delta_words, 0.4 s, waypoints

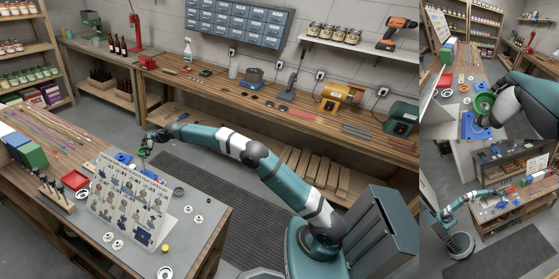R -248 730 812, -42 88 -21, -44 1 90, 36, tips 15 12 124, 15 82 125, 6 44 63. Base. Camera 1008, 6 61 79, 100 -9 0

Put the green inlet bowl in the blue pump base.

R left 16 down 14 away 22 cw 1 tipleft 1 close 15t501512499i501490499m500500500 B500500500
